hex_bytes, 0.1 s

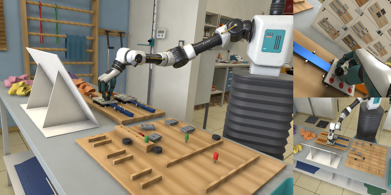R -169 256 990, 0 100 0, -78 0 -63, 3, tips 3 36 125, 27 62 126, 6 45 69, -10 42 62, -22 40 56. Base. Camera 315, 2 24 97, 100 -7 0

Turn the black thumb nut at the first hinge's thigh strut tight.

800800800800800800FFF8158067F57E280D7F8800800800800800800800800800800800800
